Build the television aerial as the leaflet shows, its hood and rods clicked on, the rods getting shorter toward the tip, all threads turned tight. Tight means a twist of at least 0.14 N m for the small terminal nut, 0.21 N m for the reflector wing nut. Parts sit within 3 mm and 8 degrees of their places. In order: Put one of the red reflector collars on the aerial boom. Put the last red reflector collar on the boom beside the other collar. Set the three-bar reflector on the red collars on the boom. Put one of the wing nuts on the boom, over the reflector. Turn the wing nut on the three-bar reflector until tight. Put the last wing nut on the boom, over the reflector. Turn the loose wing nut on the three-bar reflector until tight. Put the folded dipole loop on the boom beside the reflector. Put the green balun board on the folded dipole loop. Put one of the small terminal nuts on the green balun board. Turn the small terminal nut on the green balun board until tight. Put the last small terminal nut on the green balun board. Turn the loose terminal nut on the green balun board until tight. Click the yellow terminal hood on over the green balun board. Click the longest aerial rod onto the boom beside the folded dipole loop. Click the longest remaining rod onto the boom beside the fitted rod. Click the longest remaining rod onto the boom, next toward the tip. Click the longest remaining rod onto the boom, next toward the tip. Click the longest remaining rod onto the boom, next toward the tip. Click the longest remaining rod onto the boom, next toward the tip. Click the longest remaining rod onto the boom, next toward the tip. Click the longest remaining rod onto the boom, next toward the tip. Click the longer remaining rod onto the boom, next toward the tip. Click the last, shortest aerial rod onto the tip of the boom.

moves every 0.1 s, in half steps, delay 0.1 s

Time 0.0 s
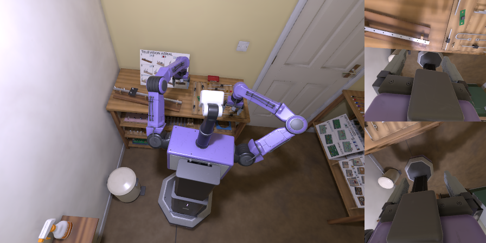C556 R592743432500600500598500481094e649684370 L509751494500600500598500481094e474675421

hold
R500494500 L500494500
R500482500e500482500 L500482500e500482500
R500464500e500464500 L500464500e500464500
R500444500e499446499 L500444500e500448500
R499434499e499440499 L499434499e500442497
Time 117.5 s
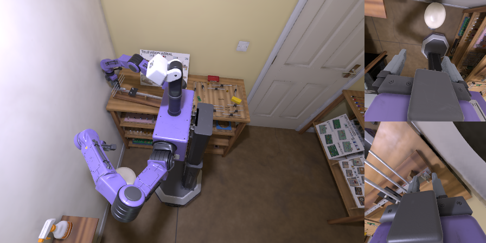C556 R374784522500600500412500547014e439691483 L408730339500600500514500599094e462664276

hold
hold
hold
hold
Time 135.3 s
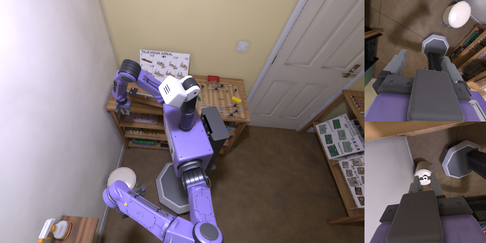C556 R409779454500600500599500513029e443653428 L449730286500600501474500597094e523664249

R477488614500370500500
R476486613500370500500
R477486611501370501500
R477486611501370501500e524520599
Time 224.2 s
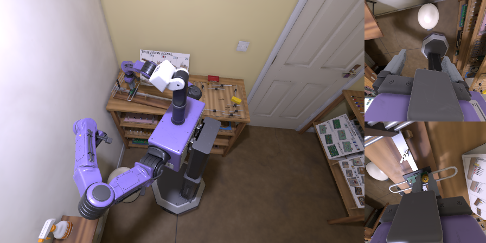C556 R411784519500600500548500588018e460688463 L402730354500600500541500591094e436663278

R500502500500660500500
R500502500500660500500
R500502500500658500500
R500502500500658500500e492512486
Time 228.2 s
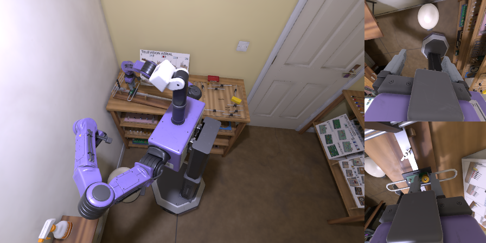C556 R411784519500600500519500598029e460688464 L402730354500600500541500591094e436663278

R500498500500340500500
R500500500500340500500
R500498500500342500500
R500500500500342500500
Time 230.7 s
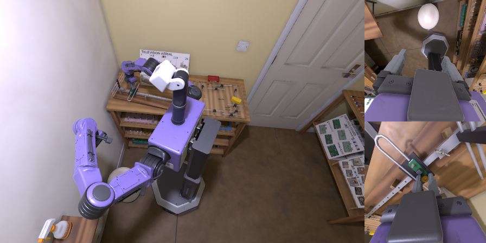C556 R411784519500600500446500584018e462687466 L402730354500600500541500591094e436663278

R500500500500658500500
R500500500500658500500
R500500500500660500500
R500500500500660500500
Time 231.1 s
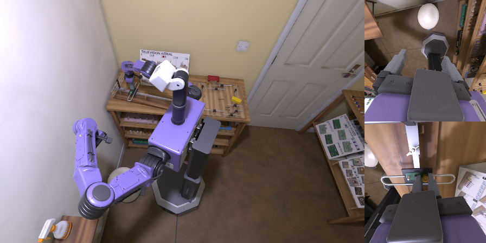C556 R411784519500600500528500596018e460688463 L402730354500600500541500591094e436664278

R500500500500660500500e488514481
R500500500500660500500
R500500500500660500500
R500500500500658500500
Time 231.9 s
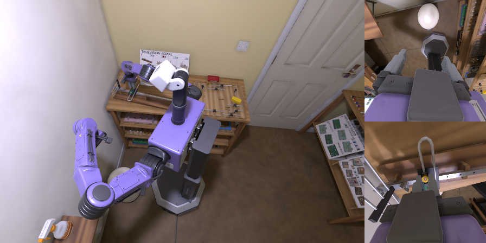C556 R411784519500600500594500467018e458691460 L402730354500600500541500591094e436663278

R500500500501660499500
R501500501501660499500e493512487
R500500500501660499500
R500500500500652500500
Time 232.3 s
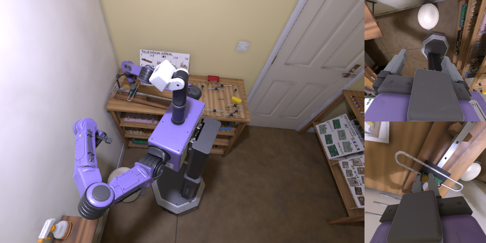C556 R411784519500600500536500407018e457693458 L402730354500600500541500591094e436663278

R500500500500612500500
hold
R501500501500526500500
hold
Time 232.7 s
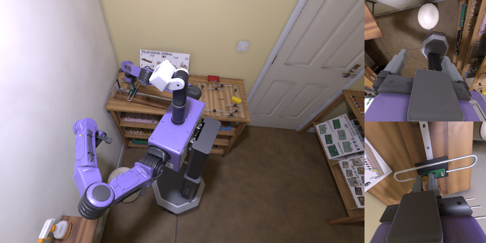C556 R411784519500600500470500405018e456694457 L402730354500600500541500591094e436663278

hold
hold
hold
hold
R500500500500500500511
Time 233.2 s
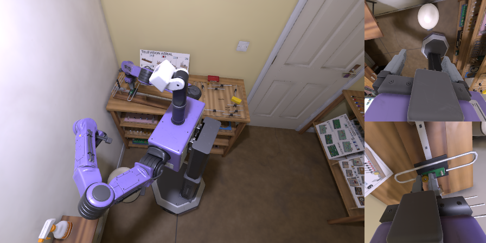C556 R411784519500600500466500406018e456694457 L402730354500600500541500591094e436663278

hold
hold
hold
R500500500500474500500
R500500500500428500500e501498501
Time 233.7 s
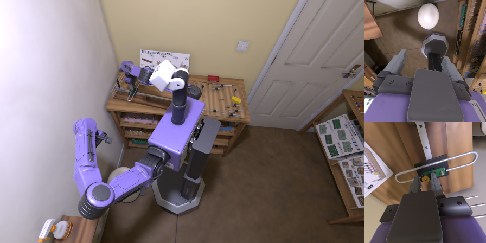C556 R411784519500600500466500406029e456694457 L402730354500600500541500591094e436663278

R500500500500384500500
R500498500500356500500
R500498500500346500500e504492504
R500498500500342500500
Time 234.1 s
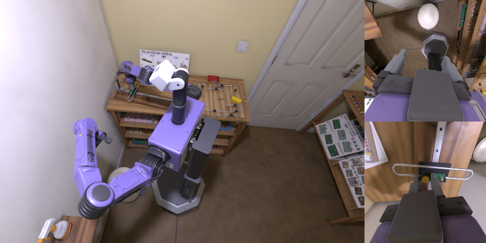C556 R411784519500600500525500403029e457693458 L402730354500600500541500591094e436663278

R501500499500342500500
R501500499500340500500e504492507
R500500500500340500500
R500500500499340501500
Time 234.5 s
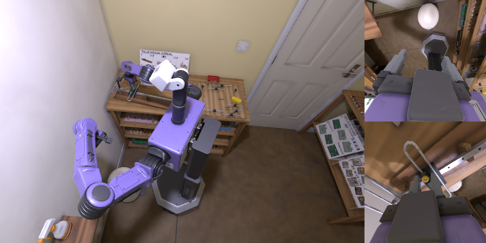C556 R411784518500600500584500446029e457692459 L402730354500600500541500591094e436663278

R500500500500342500500
R500500500500342500500e507490513
R501500501500342500500
R501498501500340500500
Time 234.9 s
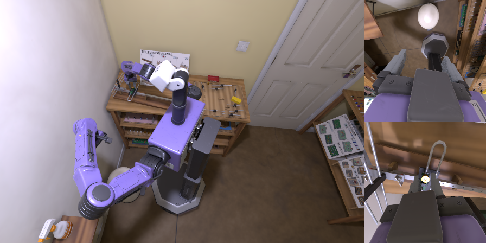C556 R411784519500600500596500529029e458690461 L402730354500600500541500591094e436663278

R500498500500340500500e508490514
R500500500500340500500
R501500499500340500500
R500500500500340500500
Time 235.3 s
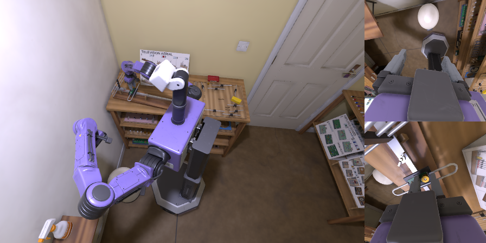C556 R412784519500600500540500592029e460688463 L402730354500600500541500591094e436663278

R500498500500340500500e512490516
R500500500500342500500
R500500500500342500500
R500500500500342500500
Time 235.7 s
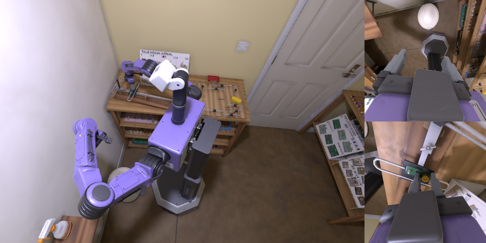C556 R412784519500600500446500584029e462687467 L402730354500600500541500591094e436663278

R500498500500340500500
R500498500500340500500e515492521
R500498500500340500500
R500500500500340500500
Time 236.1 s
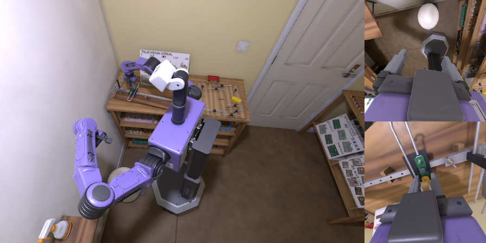C556 R412784519500600500403500525029e464686470 L402730354500600500541500591094e436663278

R500500500499366501500
R500500500499414501500
R500500500500458503487
hold
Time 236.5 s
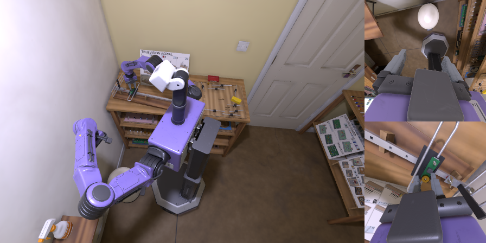C556 R412784519500600500414500449029e467685474 L402730354500600500541500591094e436663278

hold
R500500500500500500496
hold
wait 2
R500500500500548500500
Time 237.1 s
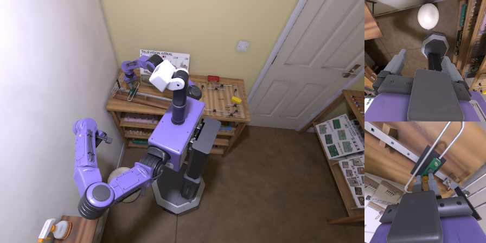C556 R411784519500600500416500446018e467685474 L402730354500600500541500591094e436663278

R500500500500596500500
R501500499500636500500e481502471
R501500499500652500500
R501500499499656499500
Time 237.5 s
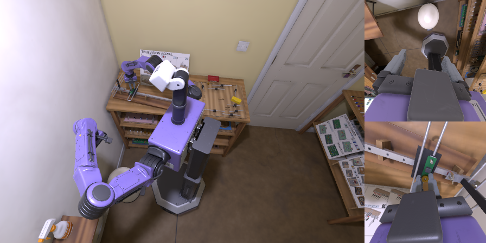C556 R411784519499600500400499492018e465685471 L402730354500600500541500591094e436663278

R500500500499658499500
R500500500499658499500e479514473
R500500500500658497500
R500500500501660499500
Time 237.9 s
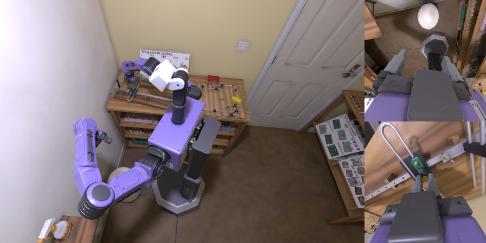C556 R411784519499600500422500562018e463686468 L402730354500600500541500591094e436663278

R500500500501660499500
R500500500500660500500
R500500500500658500500e486514480
R500500500500658500500
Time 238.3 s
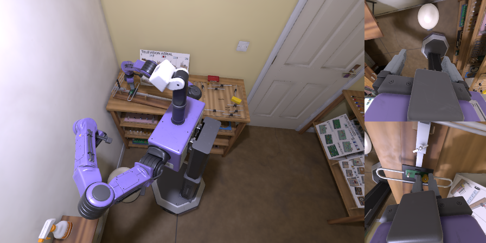C556 R411784519500600500507500600018e460688464 L402730354500600500541500591094e436663278

R500500500500658500500
R500500500500660500500
R500500500500660500500
R500500500500660500500e492512483
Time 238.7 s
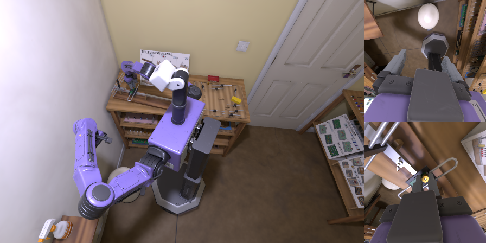C556 R411784519500600500573500568018e459689462 L402730354500600500541500591094e436663278

R500500500500660500500
R500500500500660500500
R500500500500660500500
R500500500500658500500e492512486
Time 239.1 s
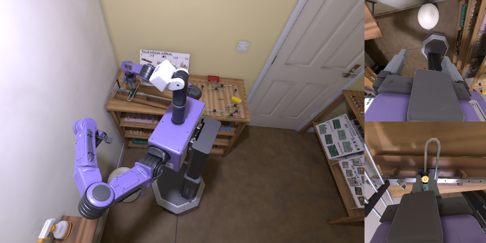C556 R411784519500600500599500488018e458691460 L402730354500600500541500591094e436664278

R500500500500658500500
R500500500500658500500
R500500500501660499500
R500500500501660499500e495510489
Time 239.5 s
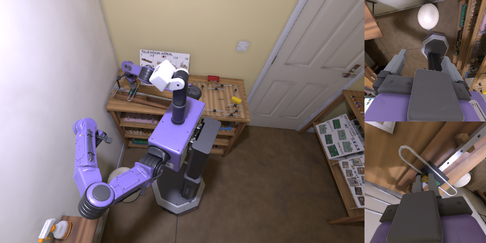C556 R411784519500600500546500411018e456693458 L402730354500600500541500591094e436663278

R500500500500652500500
R500500500500612500500
hold
hold
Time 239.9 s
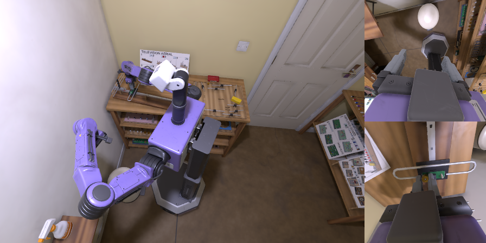C556 R411784519500600500473500404018e456694457 L402730354500600500541500591094e436664278

R500500500500508500500
hold
hold
R500500500500500500511
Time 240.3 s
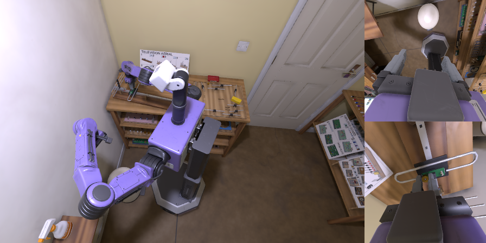C556 R411784519500600500467500406018e456694457 L402730354500600500541500591094e436664278

hold
hold
hold
R503500500500492500500
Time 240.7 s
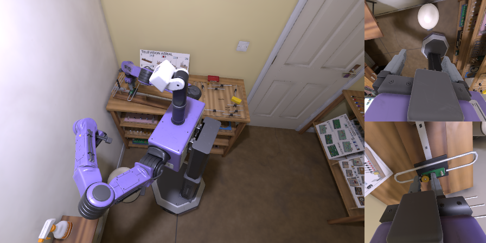C556 R411784519500600500467500406029e456694457 L402730354500600500541500591094e436664278

R506500500500456500500
R507500502500410500500e501494501
R508498503500376500500
R508500506500358500500
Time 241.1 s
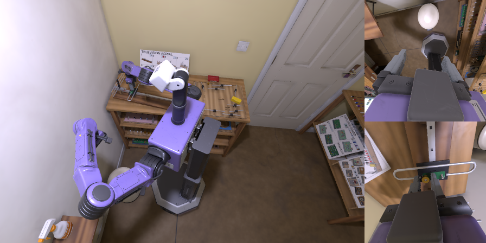C556 R412784519500600500493500400029e456693457 L402730354500600500541500591094e436663278

R506500509500352500500e505494511
R503500511500350500500e505498514
R497500511500350500500e507500516
R494500508500350500500e507500518
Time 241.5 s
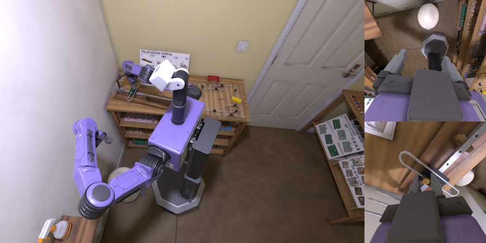C556 R413784520500600500574500432029e457692459 L402730354500600500541500591094e436663278

R491500506500350500500e507500518
R489498503500348500500e507500516
R489498500500348500500e505500514
R490500498500356500500e505498511
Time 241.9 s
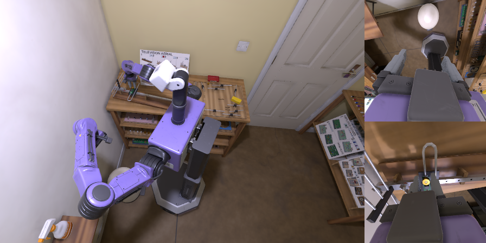C556 R411784521500600500600500508029e458692462 L402730354500600500541500591094e436664278

R493498498500394500500
R496500499
R499504499
R500508500
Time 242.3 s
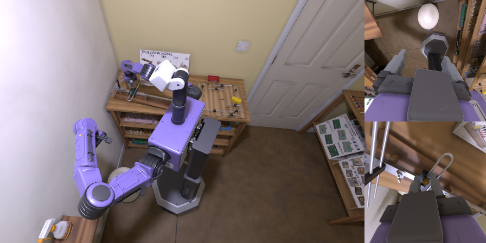C556 R410784521500600500586500551029e459692463 L402730354500600500541500591094e436663278

R500508500
R500506500500500500471
hold
hold
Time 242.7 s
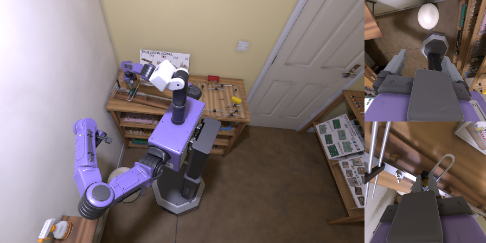C556 R410785521500600500586500552018e458693463 L402730354500600500541500591094e436663278

hold
hold
hold
R504502501500542500500
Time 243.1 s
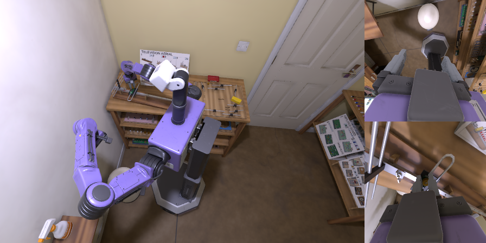C556 R410785521500600500586500552018e458693463 L402730354500600500541500591094e436663278

R507502502500584500500
R510502502500622500500
R511502500500636500500e495502486
R513502499500640500500e492504483
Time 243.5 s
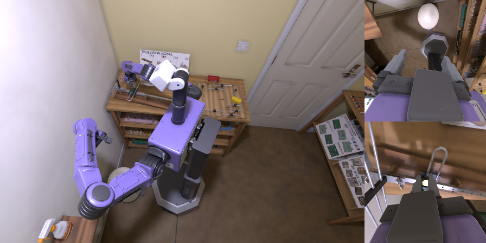C556 R411785521500600500599500512018e458693462 L402730354500600500541500591094e436663278

R511502497500642500500e490506481
R511502495500642500500e490504481
R510502493500636500500
R507502496500600500500
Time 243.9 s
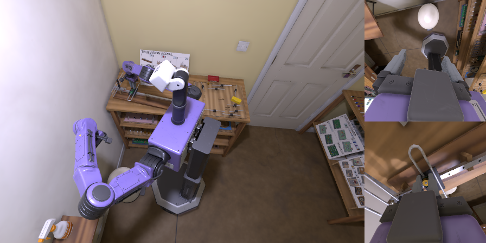C556 R413785520500600500580500440018e457693460 L402730354500600500541500591094e436663278

hold
hold
hold
hold
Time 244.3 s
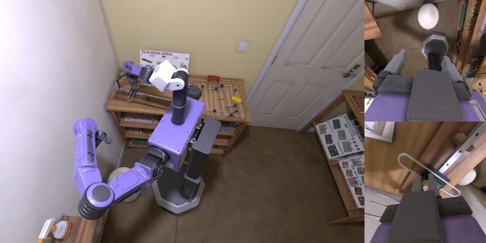C556 R413785520500600500555500416018e457693458 L402730354500600500541500591094e436663278

hold
R500502500500500500511
hold
R500500500
hold
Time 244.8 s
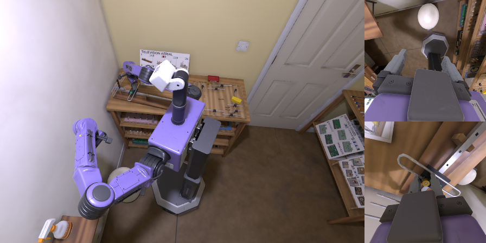C556 R414786520500600500555500416029e457693458 L402730354500600500541500591094e436663278

R500498500500492500500
R499498501500458500500
R496500504500416500500
R493500507500382500500e504504516
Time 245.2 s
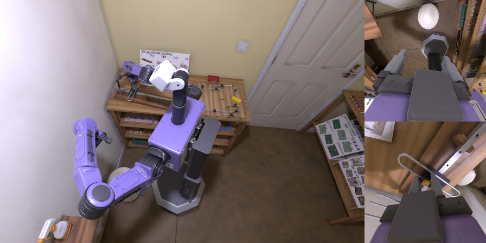C556 R413785520500600500563500422029e457693459 L402730354500600500541500591094e436663278

R490500507500366500500e504506516
R490500504500360500500
R489500503500360500500
R489500500500360500500
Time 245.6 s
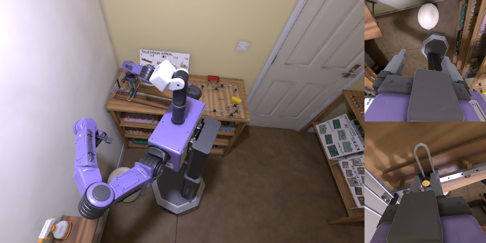C556 R412785521500600500596500473029e458693461 L402730354500600500541500591094e436663278

R490500498500366500500
R492500497500402500500
R496500499500442500471
R499498499
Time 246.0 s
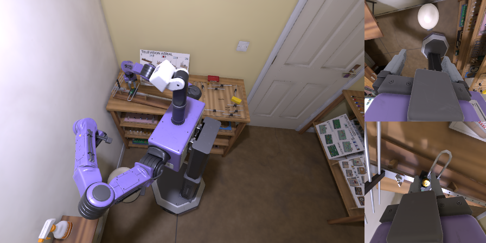C556 R411786521500600500590500543029e459693463 L402730354500600500541500591094e436663278

hold
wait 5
R501496499
hold
hold
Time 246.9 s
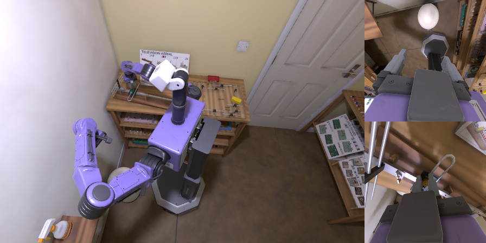C556 R410786521500600500585500552018e459693464 L402730354500600500541500591094e436663278

hold
R506496500500544500500e496502493
R508496500500586500500
R511496500500622500500
R513496499500634500500
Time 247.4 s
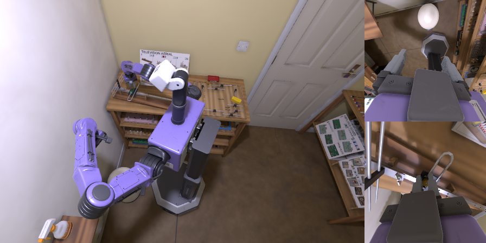C556 R411786521500600500593500537018e458693463 L402730354500600500541500591094e436663278

R513496499500638500500e492504483
R513496496500640500500
R511496495500642500500
R510496493500634500500
